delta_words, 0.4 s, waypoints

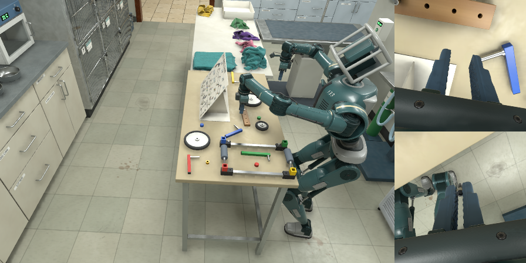R 573 886 1570, 0 100 0, 31 0 95, 8. L 300 970 1319, 1 100 -1, -3 -1 -100, 25. Base. Camera 1882, 2 66 75, 100 -4 0

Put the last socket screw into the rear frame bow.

R right 0 tipaway 0 close 8 L right 41 up 2 away 97 tipaway 1 B500500500
